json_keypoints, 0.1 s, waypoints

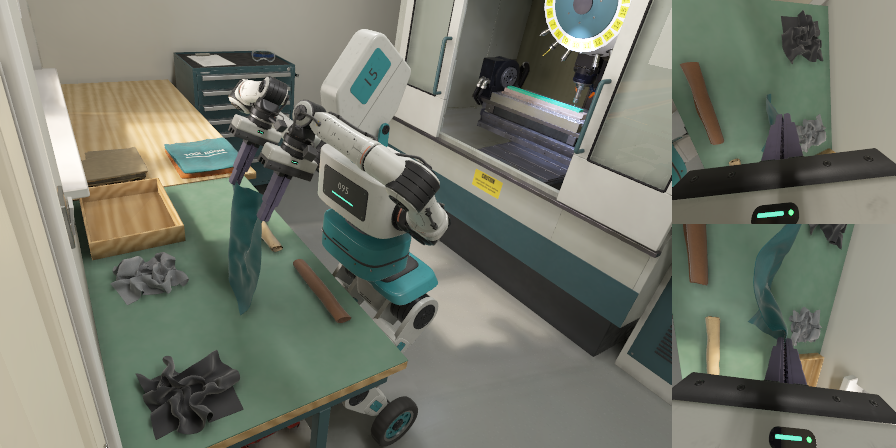R 404 -154 281, 42 -4 -91, 90 -9 42, 2. L 424 49 281, 42 -4 -91, 90 -9 42, 2. Base. Camera 878 895 837, -54 -67 -51, -81 58 8
{"right": {"points": [353.0, -149.9, 389.3, 393.6, -153.2, 275.9, 413.8, -155.1, 285.4]}, "left": {"points": [373.8, 53.9, 389.5, 434.0, 48.0, 285.3, 414.3, 49.9, 276.1]}, "base": [0.0, 0.0, 0.000]}

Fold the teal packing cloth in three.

{"right": {"points": [354.9, -149.3, 389.5, 394.9, -152.7, 276.0, 414.2, -154.5, 284.8]}, "left": {"points": [374.8, 53.8, 389.4, 434.7, 48.0, 285.0, 414.5, 50.0, 275.7]}, "base": [-0.5, 0.0, 0.000]}
